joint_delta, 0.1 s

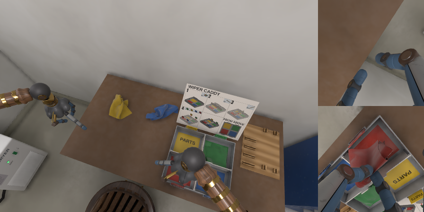R joints 89 67 -117 136 55 -90 52, 403 -334 213, 0 1 -100, 100 2 0, 0, tips 0 -7 178, 129 0 171, 1 9 178, -116 0 177. L joints 82 69 -116 115 59 -78 27, 498 401 147, -1 0 -100, -97 25 1, 30, tips 0 25 179, 146 0 157, 0 -25 179, -144 0 159. Torso joints 590. Base. Camera 257 -259 1090, 45 15 -88, 31 -95 0

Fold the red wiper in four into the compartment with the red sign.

R484502499501501500483500t500528479i501500499m499460467r500500500 L500500500500500500500501t500500500i500500500m500500500r497500498 B500500500
